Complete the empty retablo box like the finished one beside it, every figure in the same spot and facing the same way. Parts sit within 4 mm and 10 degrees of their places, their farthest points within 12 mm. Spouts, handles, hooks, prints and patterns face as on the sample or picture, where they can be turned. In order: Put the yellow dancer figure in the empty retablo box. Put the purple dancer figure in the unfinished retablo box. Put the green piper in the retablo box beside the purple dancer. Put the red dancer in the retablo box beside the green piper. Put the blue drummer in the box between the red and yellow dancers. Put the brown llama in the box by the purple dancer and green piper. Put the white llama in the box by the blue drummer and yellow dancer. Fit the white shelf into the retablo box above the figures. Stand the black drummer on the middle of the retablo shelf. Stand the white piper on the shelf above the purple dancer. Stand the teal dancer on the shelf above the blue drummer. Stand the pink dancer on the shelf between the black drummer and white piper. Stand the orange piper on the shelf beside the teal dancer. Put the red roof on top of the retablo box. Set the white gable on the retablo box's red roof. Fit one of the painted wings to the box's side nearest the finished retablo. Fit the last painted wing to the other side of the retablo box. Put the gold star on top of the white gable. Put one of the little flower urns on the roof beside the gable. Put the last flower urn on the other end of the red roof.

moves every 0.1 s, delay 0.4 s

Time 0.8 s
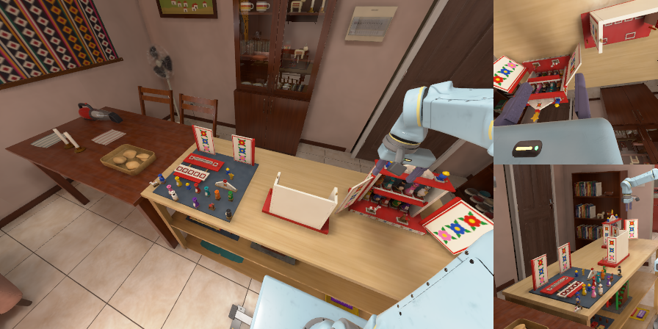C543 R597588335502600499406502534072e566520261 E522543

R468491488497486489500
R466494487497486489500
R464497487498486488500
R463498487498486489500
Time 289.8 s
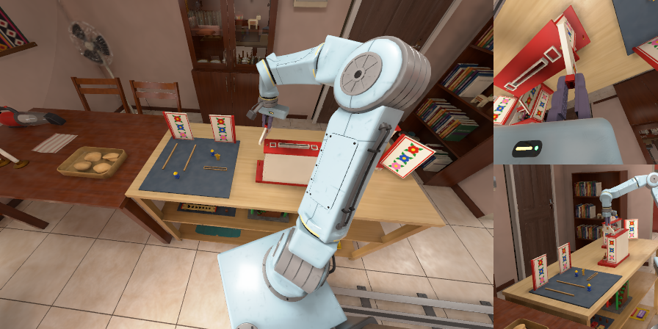C549 R520600389500600499413501549012e553527319 E481549

R517498497500517500500
R517499497500517499500
R518500497500518499500
R517501498500518500500
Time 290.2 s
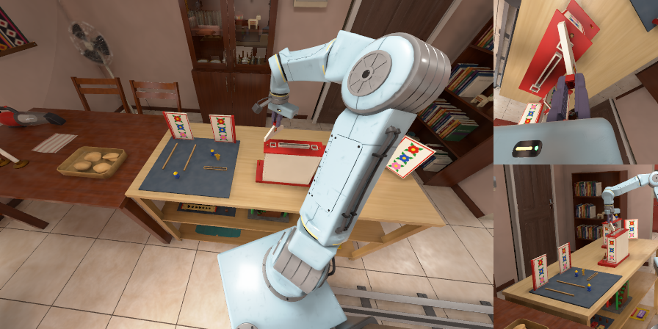C549 R529597388500600498430501571012e555526314 E481549

R517502497500518500500
R517503497500518500500
R516503497500517500500
R516503497500517500500
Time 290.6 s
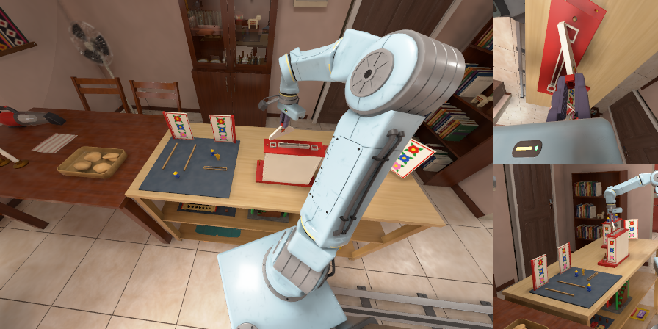C549 R537597386500600498452502588012e554524311 E481549

R515504496500518500500e503499496
R514504494500517500500e503499495
R511503493500515500500
R508503493500512500500
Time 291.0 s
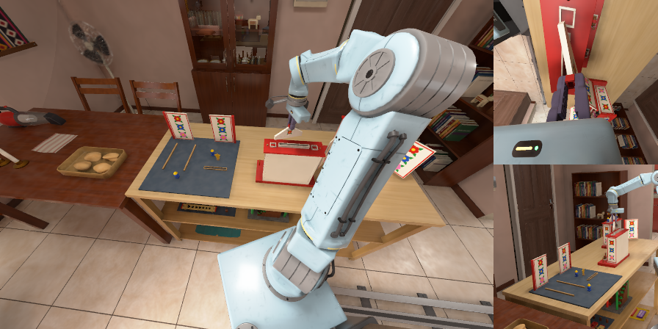C549 R544598385500600498477502597012e554523309 E481549

R504503493500508500500
R501502493500505499500
hold
R500500499500501500500
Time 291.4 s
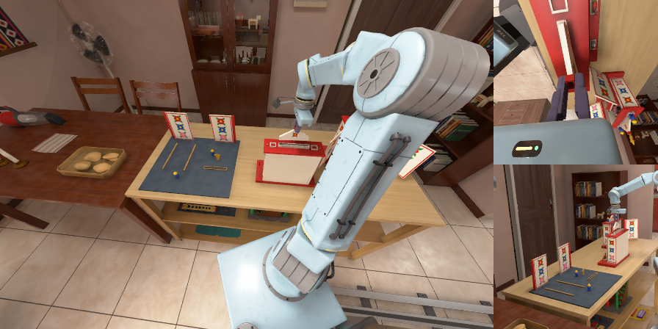C549 R549600383499600499502501600012e555523307 E481549

hold
hold
hold
hold
